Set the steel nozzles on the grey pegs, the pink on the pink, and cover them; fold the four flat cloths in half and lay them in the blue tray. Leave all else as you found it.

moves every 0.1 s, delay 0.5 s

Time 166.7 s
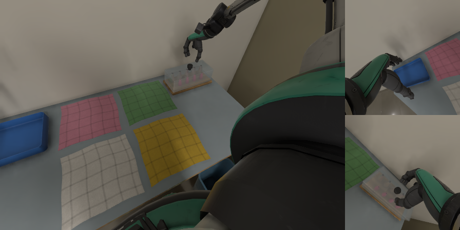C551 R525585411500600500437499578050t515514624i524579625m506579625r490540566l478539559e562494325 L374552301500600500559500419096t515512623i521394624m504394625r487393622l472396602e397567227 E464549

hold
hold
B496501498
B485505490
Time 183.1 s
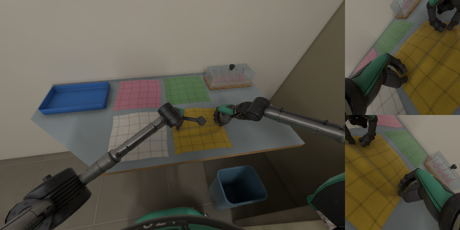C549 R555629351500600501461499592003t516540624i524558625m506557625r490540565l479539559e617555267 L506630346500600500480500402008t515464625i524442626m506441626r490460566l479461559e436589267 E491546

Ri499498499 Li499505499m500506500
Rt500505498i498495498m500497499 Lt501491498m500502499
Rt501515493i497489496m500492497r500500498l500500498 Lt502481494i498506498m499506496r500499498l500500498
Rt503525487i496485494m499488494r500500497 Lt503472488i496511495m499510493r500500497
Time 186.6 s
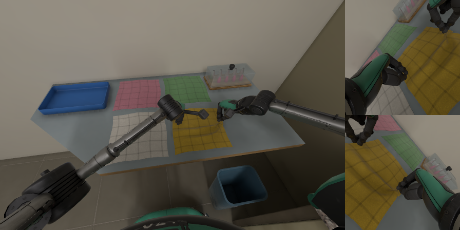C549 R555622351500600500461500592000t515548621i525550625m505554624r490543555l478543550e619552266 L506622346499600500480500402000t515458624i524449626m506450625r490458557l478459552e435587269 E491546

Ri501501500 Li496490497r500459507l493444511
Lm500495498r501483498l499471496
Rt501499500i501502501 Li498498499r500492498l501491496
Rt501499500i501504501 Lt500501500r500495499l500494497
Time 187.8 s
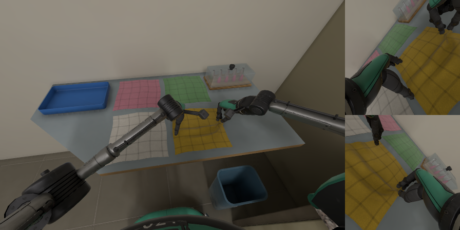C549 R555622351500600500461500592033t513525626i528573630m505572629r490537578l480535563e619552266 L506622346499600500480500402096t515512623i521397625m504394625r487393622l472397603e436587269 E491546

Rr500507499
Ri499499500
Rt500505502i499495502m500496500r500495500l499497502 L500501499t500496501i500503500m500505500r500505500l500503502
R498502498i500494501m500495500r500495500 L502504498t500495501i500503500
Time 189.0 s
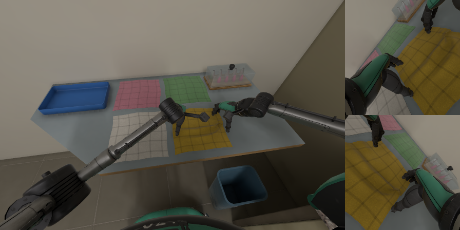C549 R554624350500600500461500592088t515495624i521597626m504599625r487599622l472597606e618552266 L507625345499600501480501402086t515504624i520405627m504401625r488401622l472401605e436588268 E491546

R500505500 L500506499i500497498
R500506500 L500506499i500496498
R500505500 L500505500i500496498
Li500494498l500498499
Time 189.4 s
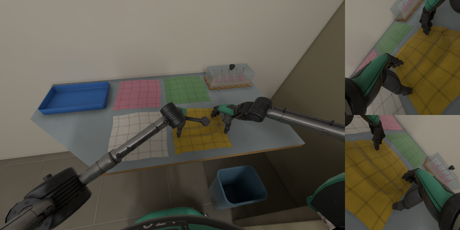C549 R553627348499600501461499592085t516497624i521597626m504597625r487598622l472597606e618553266 L508627344500600501480501402082t515501624i521405627m504403625r488402622l472402606e436589267 E491546

Rt499500500 Ll500501500
Ll500501500
Ll500499500
Rt499501500i500499500m500498500r500498500 Lt500498500m500501500r500502500l500501501
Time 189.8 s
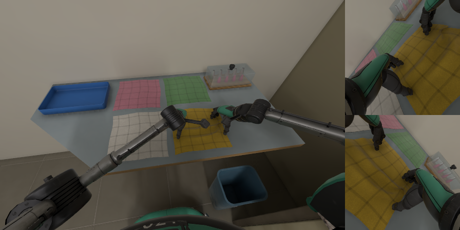C549 R553629349499600501462498592085t516497624i521597626m504597625r487598622l472597606e618554266 L508630344500600502480502402084t515504624i521407628m504403625r488402622l472402606e436590266 E491546

Rt500506501i500498500r500494500l500496502
Rt500514501i500494501m500496500 Lt500494501i500493498m500502500r500502500
Rt500520501i500492501m500495500 Lt501482501i501500500m500505500r500502500l500502501
Rt500516501i500494501r500498500l500498501 Lt501471500i500507501m500508500
Rt500510500i500498500r500497500l500498501 Lt501469499i500510501m500508500r500502500
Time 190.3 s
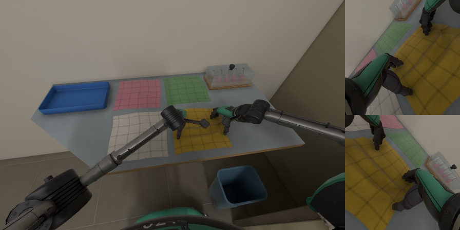C549 R553629349499600501462498592085t515497624i521597626m504597625r487598622l472597606e618554266 L508630344500600502480502402084t515504624i521406627m504403625r488402622l472401605e437590266 E491546

R500503502t500505500r500497500l501497501 Lt501476498i500507500m500506500r500503500l500503501
Rt500504500 Lt501490499i500502499r500504500
Rt500501500i500502499r500501500l500501500 Lt500508501i500497498m500499500r500501500l500501500
Rt500498500i500505499m500502500r500504500l500504499 Lt499522501i500498498m500494500r500498500l500498499
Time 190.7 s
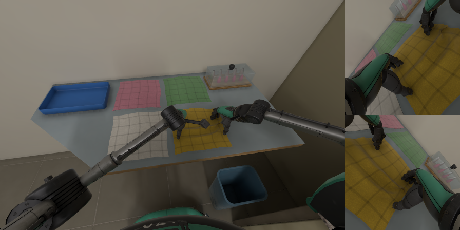C549 R553629349499600501462499592075t515502625i521591626m504594625r488592622l472594608e618554266 L508630344500600502480502402081t515501625i521405627m504406625r488405621l472404607e437590267 E491546

Rt500496499r500505500l500504498 Lt499525500i500494497m500492500r500497500l500497499
Rt500496500 Lt499526499i501493497
Rt500496500i500501500 Lt500523498i500494498
Rt500496500m500502500l500499501 Lt500520498
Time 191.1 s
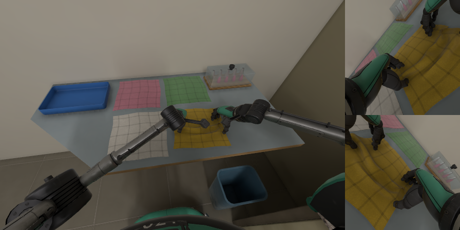C549 R553629348499600501461499592070t515504625i521588626m504592625r488589622l473591609e618554266 L508630345501600503480503402044t516473624i521415629m504414625r488409621l472407608e436590266 E491546

Lt500515498
Rt500499500i500499500m500499500r500497500l500497501 Lt500506499i500502500r500501500l500499500
Rt500509500i500494500m500496500r500494500l500496502 Lt500487502i500507501m500503500r500507500l501504501
Rt501519500i500490501m500493500 Lt501474502i500512501m500506500l501507502
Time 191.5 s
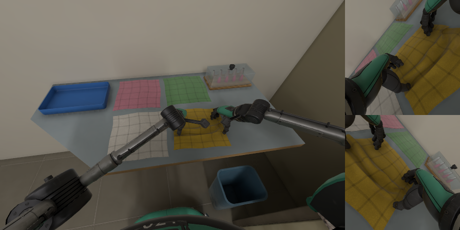C549 R553629349499600501462499592076t515502625i521593625m504593625r488594622l472595607e618554266 L508630344501600502480502402071t515493625i521408625m504407625r488406621l472404607e437589266 E491546

Rt501522499i500489500m500493500r500496500l500497501 Lt501464500i500515501m500509500
Rt501517499i500493500m500495500r500496500l500496501 Lt502469499l499501500
Rt501510499i500498500l500497500 Lt502478498i500507499m500506500r500505500l499502499
Rt501500500i500503500m500501500r500501500l500501500 Lt501487497i500507498m500510499r500510500l499506499
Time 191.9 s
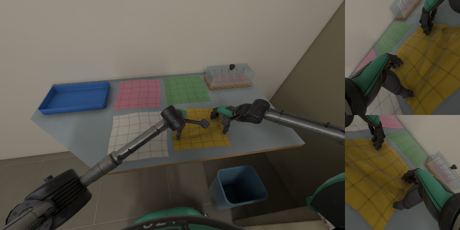C549 R553629349499600501462499592076t515502625i521593625m504593625r488592622l473592608e618554266 L508630344500600502480502402086t515508623i521407625m504406625r488407621l472404607e437590266 E491546

Rt500493500i500507500m500504500r500504500l500504499 Lt501494499m500510500r500514500l500511499
Rt500490500i500508500m500505500r500506500l500505499 Lt500498500i500503500r500511500l500510499
Rt500490499r500504500 Lt500499500m500503500r500508500l500507500
Rt500490499 Lt500499500m500502500r500505500l500504500
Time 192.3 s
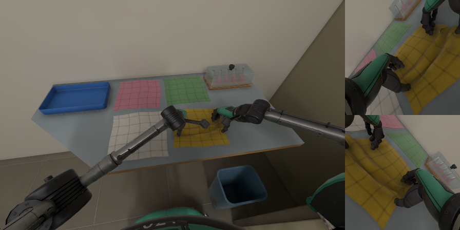C549 R553629349499600501461499592054t515514625i521581626m504586625r488586622l472587609e618554267 L508630344500600502480502402048t515481625i521423626m504414625r488413621l473415610e437590267 E491546

Rt500491499 Lt499500500l500503500
Rt500492499 Lr500502500
Rt500495500i500499499m500499500r500498500l500499500 Lt500501500i500499500r499500500
Rt500498500i500502499r500499500 Lt500507501i500494501m500495501r500493501l500494501
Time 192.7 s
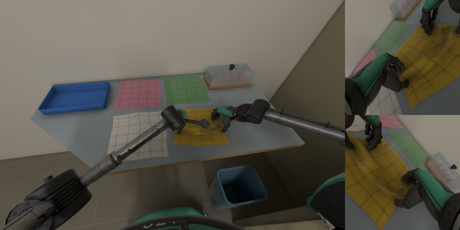C549 R553629349499600501461499592065t515509625i521589626m504590625r488590622l473590609e618554266 L508630344500600502480502402036t515477624i521429625m504425625r488428622l473426609e437590266 E491546

Rt500510501i500498500m500497500r500495500l500497501 Lt500514501i500486501m500488501r500486501l500486501
Rt501519500i500493501m500495500r500495500l500499500 Lt500517500i500484500m500486500r501485500l500480499
Lt500518500m500489499r500486499l500486498
Rt500514500i500496500r500497500l499500499 Lt500517500
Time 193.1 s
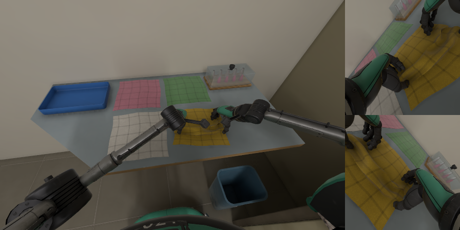C549 R553629349499600501461499592073t515502624i521590626m504590625r488591622l472592608e618554266 L508630344500600502480502402035t515478624i521429625m504426625r488432622l473430609e437590266 E491546

Rt500509500m500497500r500495500l499498499 Lt500514499m500499500
Rt500506500i500498500m500497500r500495500l499498499 Lt500512499
Rt500505500i500499500r500496500 Lt500510499
Rt500504500l500499499
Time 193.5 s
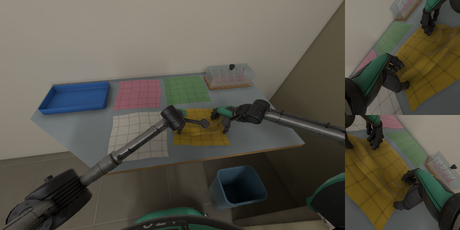C549 R553629349499600501462499592065t515507624i521586626m504588625r488586622l473585610e618554266 L508630344500600502480502402058t515486624i521414626m504414626r488417622l472412609e437590266 E491546

Rt500504500 Lt500501500i500501500r500502500l500502501
Rt500501500i500502500m500501500r500503500l500503500 Lt501489501i500505500m500503500r500506500l500506501
Rt500498500i500504500m500504500r500507500l500505500 Lt501477500i500511500m500506500
Rt500496500m500505500r500508500l501505500 Lt502467497i500516499m500509499r500504500l500504500
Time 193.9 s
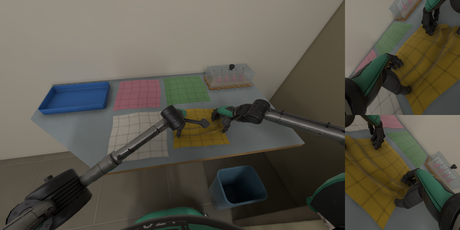C549 R553629348499600501462499592058t515511625i521583626m504583625r488581622l473582610e618554266 L508630344500600502480502402072t515498624i521411625m504411625r488411621l472409608e437590266 E491546

Rt500496500 Lt502471497m500508499r500504500l500503500
Rt500495500 Lt501483497i500507499m500508499r500508500l500507500
Rl500501500 Lt500496500i500505500m500508500r500513500l500512500
Rt500495499l499502500 Lt499503501i500503500r500511500l500511500
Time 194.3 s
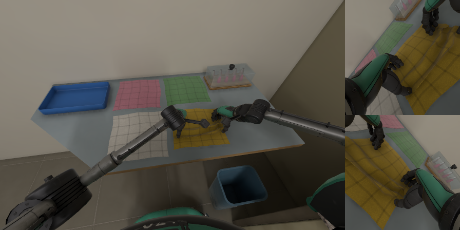C549 R553629349499600501462499592058t515510625i521583626m504583625r488580622l473582609e618554266 L508630344500600502480502402072t515499624i521413625m504412625r488413621l472411609e437590266 E491546

Lt499504501m500505500r500508500l500508500
Rt500498500m500498500r500499500 Li500502500m500503500r500505500l500505500
Rt500505500i500499500r500495500l500496500 Lt500507502i500498501m500499501r500499500l500499500
Rt500512500i500495500m500497500 Lt500514502i500491501m500492501r500489501l501492501
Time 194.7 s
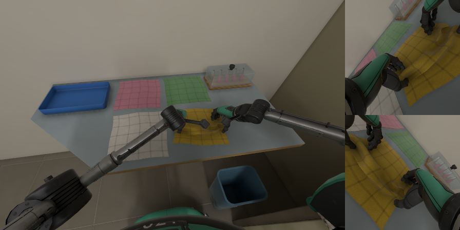C549 R553629349499600501461499592064t515508625i521587626m504588625r488588622l473587609e618554266 L508630344500600502480502402031t516471622i521428624m504422624r488420622l472418610e437590266 E491546

Rt501516499i500493500m500496500r500496500l500497500 Lt500519502i500485501m500487501r500486501l500483500
Rt500512500i500495500r500497500l500498500 Lt500520501i500486500m500488500r500486500l501487500
Rt500508500m500496500r500496500l500496500 Lt500519500r500491499
Ri500498500m500497500r500495500l500495500 Lt500517500l500496499
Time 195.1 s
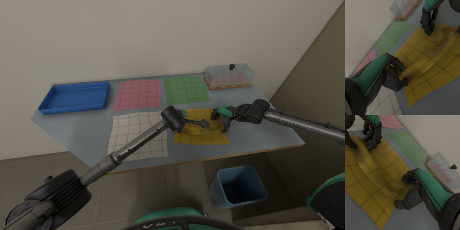C549 R553629349499600501462499592064t515508624i521587626m504587625r488587622l472589609e618554266 L508630344500600502480502402027t516472623i521430625m504428625r488433622l472431610e437590266 E491546

Rt500504500r500495500 Lt500515499
Rt500503500l500498500 Lt500513499r500499500
Rm500499500l500498500
Rt500503500 Lt500505500i500502500m500501500r500501500l500501500
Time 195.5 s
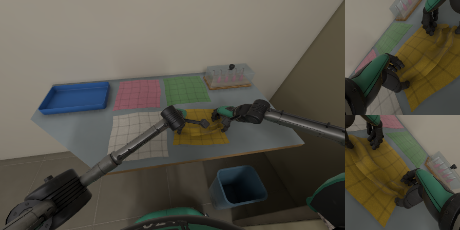C549 R553629349499600501462499592053t515515624i521582626m504583625r488582622l473583610e618554266 L508630345500600502480502402054t515484624i521415626m504415625r488417622l473414610e437590266 E491546

Rt500501500i500500499r500501500l500501500 Lt500498501r500504500l500504500
Rt500498500i500502500m500502500r500505500l500505500 Lt501485501i500507500m500504500r500506500l500505500
Rt500496500i500504500m500504500r500508500l501505500 Lt501473498i500513499m500507499l500505500
Rt500495500r500507500l500507500 Lt502468496i500514499m500508499r500503500
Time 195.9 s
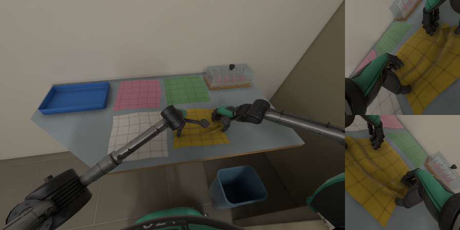C549 R553629349499600501462499592052t515514624i521581626m504581625r488577622l472579610e618554266 L508630344500600502480502402066t515495624i521414625m504414625r487414622l472412609e437589266 E491546

Rt500494500 Lt502473496i500511499m500508499r500505500l500505500
Rt500494500 Lt501488497i500508499m500509499r500510500l500510500
Rt500494500 Lt500501500m500508500r500513500l500512500
Rt500494500 Lt499506502i500504500m500506501r500511500l500510500
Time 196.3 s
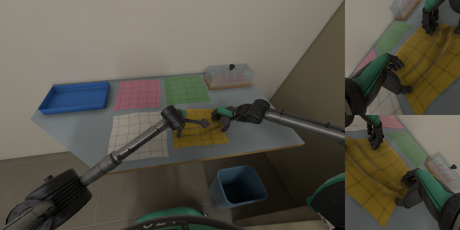C549 R553629349499600501462499592053t515514624i521582626m504581625r488579622l472581610e618554266 L508630344500600501480502402061t515493625i521419625m504417625r488418622l472416609e437590267 E491546

Rt500495500i500499500m500499500r500499500l500498500 Lt499506502i500502500
Lt499507502i500498501m500499501r500499500l500499500
Rl500500499 Lt499512501i500490501m500493500r500490500l500490501
Rt500494500i500499500l500500499 Lt499517501i500485501m500488500r500484500l500484500
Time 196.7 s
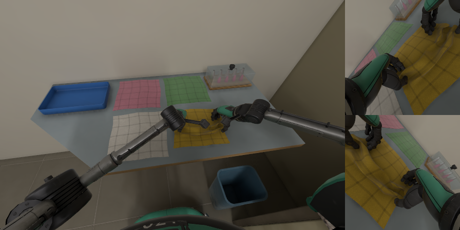C549 R553629349499600501462499592058t515512624i521584626m504584625r488585622l472587610e618554266 L508630344500600502480502402021t516466621i521432624m504429624r487429622l472428609e437590266 E491546

Lt500518501i500486500m500487500l501487499
Lt500517501i501489500m500490500r500492500l501492499
Rt499494500 Lt500515501i500496500m500497500r500496500l500497500
Lt500514500
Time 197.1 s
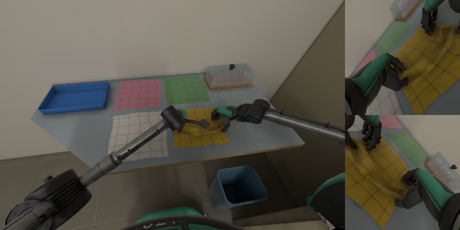C549 R553629349499600501462499592057t515512624i521584626m504583625r488584622l472585610e618554266 L508630344500600502480503402025t516471623i521432625m504430625r487433622l472431609e437590266 E491546

Rt499497500i500499500m500498500r500498500l500499500 Lt500511500i500503500m500503500r500501500l500502500
Rt500505500i500497500r500494500l500495500
Rt501513499i500493500m500497500 Lt501497500m500501500r500504500l500503500
Rt501519498i500491499m500495499r500495500l500496500 Lt501484499i500506500m500503500r500504500l500504500
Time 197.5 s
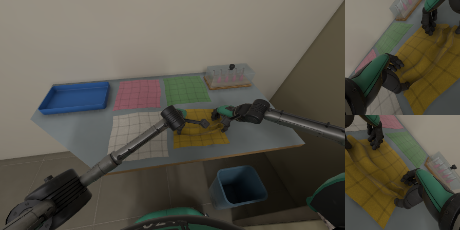C549 R553629349499600501462499592057t515512624i521583626m504583625r488584622l472585609e618554266 L508630344500600502480502402055t515485624i521415625m504416625r487417622l473414609e437589266 E491546

Rt501515498r500497500l500497500 Lt502476497i500510499m500505499r500504500
Rt500508499m500496500r500495500l500495500 Lt502481497r500503500l500503500
Rt500502500i500498500m500496500r500494500l500494500 Lt501490499m500505500r500506500l500505500
Rt500500501 Lt500500501m500504501r500507500l500507500
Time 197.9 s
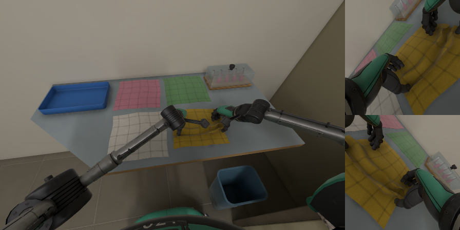C549 R553629349499600501462499592052t515514624i521580626m504582625r488579622l472581609e618554266 L508630344500600502480502402056t515489624i521418625m504418625r487419622l473417609e437589266 E491546

Ri500500501m500498500r500497500l500497500 Lt499503501
Rt500499500i500502500m500501500r500501500l500500501 Lt499505501i500499501m500501500r500501500l500501500
Rt499495500i500504500m500503500r500505500l500505501 Lt499510501i500496501m500498500r500495500l500495500
Rt499491500i500506500m500505500r500509500l501507500 Lt499514502i500493501m500496500r500491500l500492500
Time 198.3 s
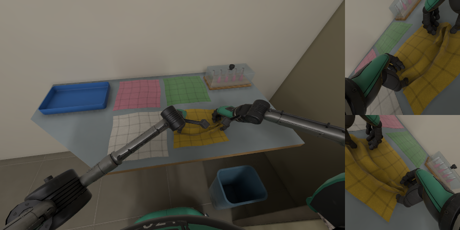C549 R553629349499600501461499592036t516524623i521573625m504576625r488573622l472575609e618554266 L508630344500600502480502402029t516469622i521427624m504423624r487424622l472422609e437590266 E491546

Rt499491501m500504501l501507500 Lt499514501i500493500l500492500
Rt499490501 Lt499515501i500494500m500496500l500496500
Rt499489501i500503500 Lt499514501i500498500m500499500
Rt499489501i500501500m500501500 Lt500513501
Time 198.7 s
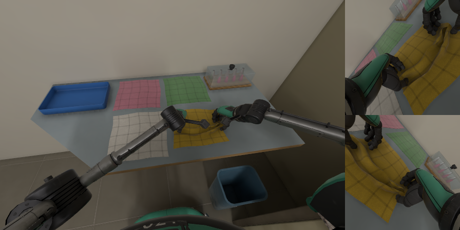C549 R553629349499600501462499592036t516523624i521574625m504575625r488572622l472574609e618554266 L508630344500600502480502402031t516472623i521427625m504424625r487428622l472426609e437590266 E491546

Rt499489500 Lt500512501i500501500
Lt500512500
Rt500494500i500499500m500499500r500499500 Lt500506500i500502500m500501500r500501500l500501500
Rt500505500i500498500r500495500l500495500 Lt500496500i500502500r500505500l500505500
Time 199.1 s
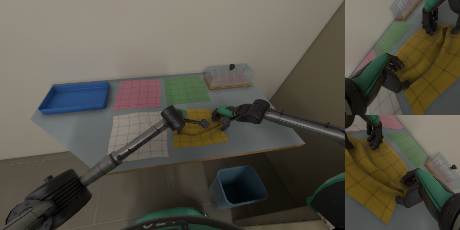C549 R553629349499600501462498592046t515519624i521579625m504579625r488580622l473582610e618554266 L508630344500600502480502402047t515482624i521419625m504420625r487420622l472418609e437590266 E491546

Rt501513499i500494500m500497500 Lt501486499i500506500m500503500
Rt501521497i500491499m500495499r500496500 Lt502478496i500510498m500505499
Rt501517497m500495499r500497500l500498500 Lt502481497i500508499m500505499r500503500l500503500
Rt501509499m500495500r500495500l500495500 Lt501490499m500504500r500505500l500505500
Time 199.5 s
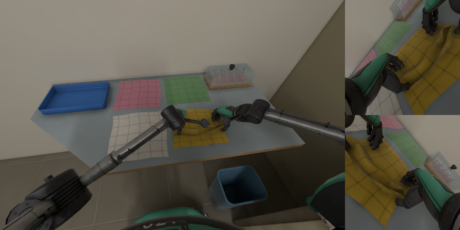C549 R553629349499600501462498592051t515514624i521580625m504580625r488580622l473582610e618554266 L508630344500600502480502402051t515486624i521421625m504420625r487420622l472418609e437589266 E491546

Rt500499501i500499500m500496500r500495500l500494500 Lt500501501m500503500r500506500l500506500
Rt500496502r500495500l500495500 Lt499504502m500503501r500505500l500505500
Ri500500501m500498500l500497500 Lt499504501r500504500l500504500
Rt499495501i500501501m500499500r499500500l500500499 Lt499506501i500498501m500501500r500501500l500501500
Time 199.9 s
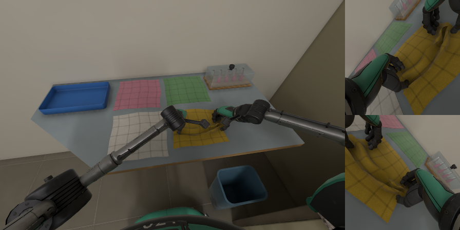C549 R553629349499600501461499592032t515527623i521572625m504576625r488575622l473577610e618554266 L508630344500600502480502402031t516472623i521429624m504424624r488425622l472423609e437590267 E491546

Rt499490502i500504501m500502501r500505500l500505500 Lt499510501i500495501m500499500r500495500l500495500
Rt499486502i500506501m500504501r500508500l500508500 Lt499513501i500493500m500496500r500491500l501491500
Rt499486501i500507500m500505500r500507500l500507500 Lt499513501i500493500r500492500l501492500
Rt500486501i500505500m500504500 Lt500513501i500495500m499496500
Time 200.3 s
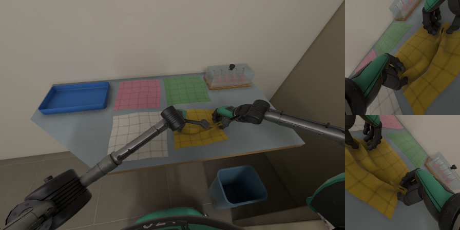C549 R553629349499600502461498592025t516531623i521570625m504573625r488568622l472571610e618554266 L508630344500600502480502402024t516468623i521431624m504427625r488432622l472430609e437590266 E491546

Rt500487501i500504500r500502500 Lt500512501
Rt500488501i500501500l500501500 Lt500512502i500500501
Ri500499500m500498500r500499500l500499500 Lt500508501m500501500r500501500
Ri500498500 Lt500497500i500502500r500504500l500504500
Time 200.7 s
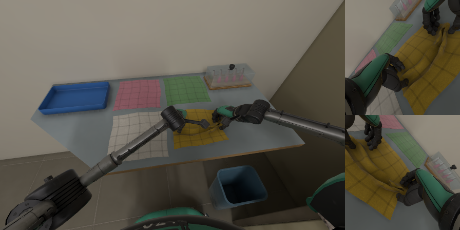C549 R553629349499600502461498592033t515526624i521574626m504574625r487574622l472577609e618554266 L508630344500600502480502402034t515475623i521426625m504425625r488426622l472424610e437590266 E491546

Rt500501500m500499500r500496500l500496500 Lt501488499i500506499m501503500
Rt500509499i500496500m500499500r500495500l500496500 Lt501481496i500509498m500504499r500503500
Rt501515498i500493499m500497500 Lt501485497m500504499r500503500l500502500
Rt501512498i500494499l500497500 L500502501t500493499i500502500m500503500r500504500l500504500
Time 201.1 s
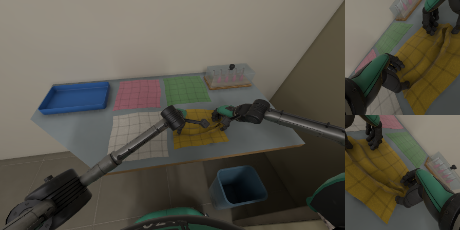C549 R553629349499600501461498592043t515519624i521578625m504577625r487577622l472579609e618554266 L508630344500600502480502402043t515481624i521422626m504422625r487423622l473421610e437590266 E491546

Rt501507499i500496499r500497500l500497500 Lt500503502r500504500l500504500
Rt500502500m500498500r500496500l500496500 Lt500505502r500503500l500504500
Rt500498501m500498500 Lt500504502m500502501r500503500l500503500
Rt500497501i500501501m500499500l500498500 Lt499504501
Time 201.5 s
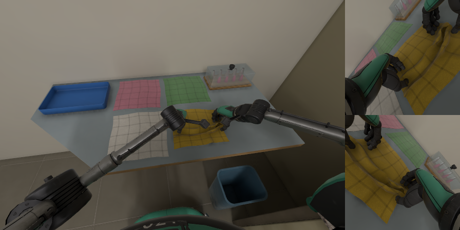C549 R553629349499600501462499592036t515523624i521574625m504575625r487572622l472575609e618554266 L508630344500600502480502402022t516465621i521431624m504426624r488428622l473425610e437590266 E491546

Rr500499500l500498500 L500500499t499505501i500499501r500502500l500502500
Rt499496501r500499500 L500496499m500502500
Rm500499500 L500491499t500504501m500501500
Rr500499500 L500487500t500508501i500495500m500495500r500493500l500493501
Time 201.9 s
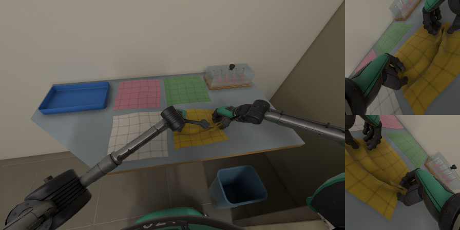C549 R553629349499600501461498592026t516530623i521570624m504573625r487569622l472571609e618554266 L508630344500600502480502402023t516467623i521431624m504428625r488432622l473430610e437590266 E491546

L500488501t500506501i500497500m500498500r500494500l500494500
Rr500499500l500499500 L499491503t500511500i500492500m500493500r500488500l500488499
L500493505t500514500i500489500m500489500r500487500l500486499
L500495504t500518500i500484500m500484500r500485500l500484499
L500497501t500518500i500483500m500483500r500483500l500486497
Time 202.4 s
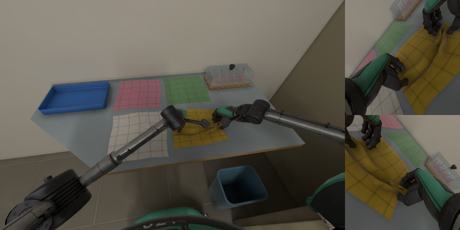C549 R553629349499600501461498592026t516529623i521570625m504572625r487567622l472569609e618554266 L508628344500600502480502402028t515473624i521430625m504429625r488434622l472432610e436589266 E491546

Lt500518500i500483500m500483500r500482499l500487495
Lt500516498i500487499m500484499r500483499l500488494
Li500491498r500489499l500491496
Lm500495500
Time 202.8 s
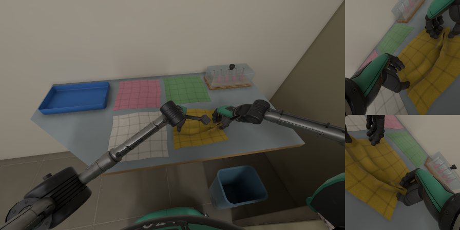C549 R553629349499600501462498592026t516529623i521570625m504571625r487566622l472568609e618554266 L508624345500600502480502402054t515487625i521419626m504418626r487419622l472415609e437588268 E491546

Lr500498500
L500501500t500501500
L500502500
L500502500
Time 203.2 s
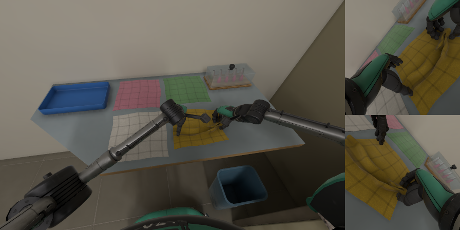C549 R553629349499600501462498592026t516529623i521570625m504571625r487566622l472568609e618554266 L508624345500600502480502402094t515508624i521399626m504399626r487399622l472400605e437588268 E491546

L500502500
L500502500
L500503500
L501504501
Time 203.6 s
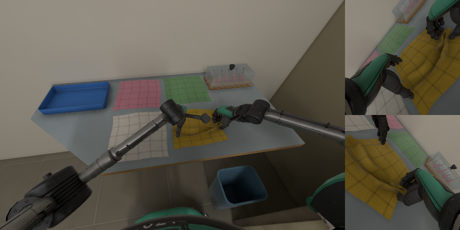C549 R553629349499600501462498592026t516529623i521570625m504571625r487566622l472568609e618554266 L508624345500600502480502402096t515512623i521394624m504394625r487393621l472397603e436589267 E491546

L501505501
L500505500
L500504500
L500504500
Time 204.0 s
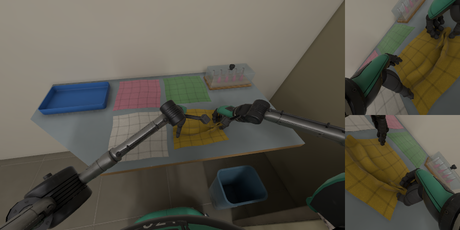C549 R553629349499600501462498592026t516529623i521570625m504571625r487566622l472568609e618554266 L508625345500600502480502402096t515512623i521394624m504394626r487393621l472397603e436589267 E491546

L500505500
L500505500
L500504500
L501503500
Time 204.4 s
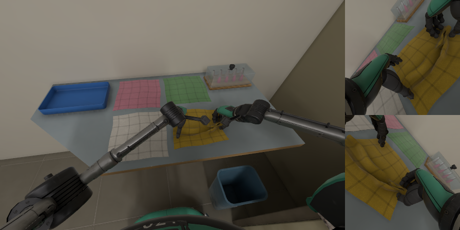C549 R553629349499600501462498592026t516529623i521570625m504571625r487566622l472568609e618554266 L508627345500600502480502402096t515512623i521394624m504394626r487393621l472397603e437589267 E491546

L500503500
L500503500
hold
hold
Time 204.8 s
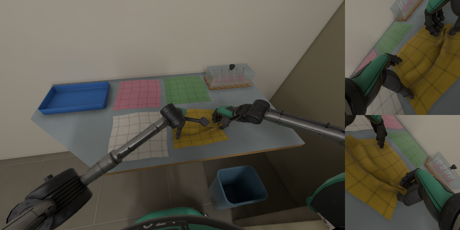C549 R553629349499600501462498592026t516529623i521570625m504571625r487566622l472568609e618554266 L508629345500600502480502402096t515512623i521394624m504394626r487393621l472397603e437589267 E491546

Lt500499501i500502501m500502500r500502500l499500500
Lt500498501
Li500503502r500502500l500501500
Lt500492502i500504501r500505500l500502501
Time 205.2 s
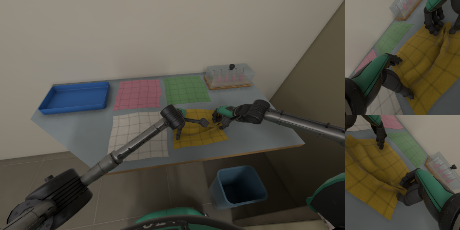C549 R553629349499600501462498592026t516529623i521570625m504571625r487566622l472568609e618554266 L508630345500600502480502402096t515512623i521394624m504394626r487393621l472397603e437589266 E491546

L500500500t500483504i500508502m500503501r500506500l500502501
Lt500476504i500509502m500505501
Lt500482503i500504501m500503500
Lt501489502i500499500
